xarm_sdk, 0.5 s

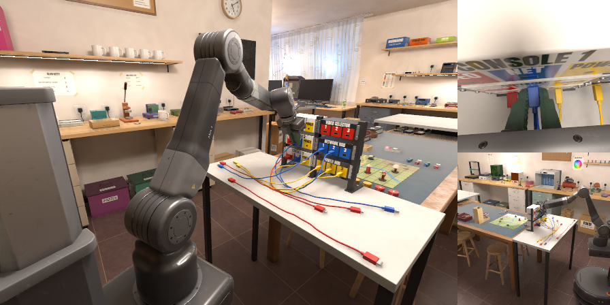R 740 -71 149, 47 -16 -87, -32 -95 0, 14. Base. Camera -196 -368 399, 78 55 -30, 58 -82 0
arm.set_servo_cartesian([739.6, -71.3, 149.3, 179.7, -29.8, -18.2])
arm.set_gripper_position(106)
base.move(0.0, 0.0, 0.0)

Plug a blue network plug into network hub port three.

arm.set_servo_cartesian([735.3, -72.8, 156.6, 179.9, -29.9, -18.6])
arm.set_gripper_position(199)
base.move(0.1, 0.0, 0.0)
